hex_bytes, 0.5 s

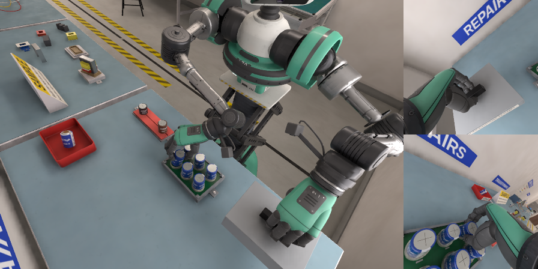R -16 551 392, -22 98 0, -98 -22 -1, 26, tips 14 25 124, 24 64 125, 7 67 125, -10 43 56, -22 42 51. L 209 445 158, 0 100 1, 72 -1 69, 11, tips 16 -32 124, 21 -58 126, 4 -58 126, -13 -57 122, -28 -54 109. Base. Camera 1453, 8 74 67, 99 -10 0

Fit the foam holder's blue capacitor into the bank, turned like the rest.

80682182EA137FB7FAE4480080080080080080080A80E8038008008008008008007FA802801800800800FFF800800800800800800800800800800800800800800800800800800
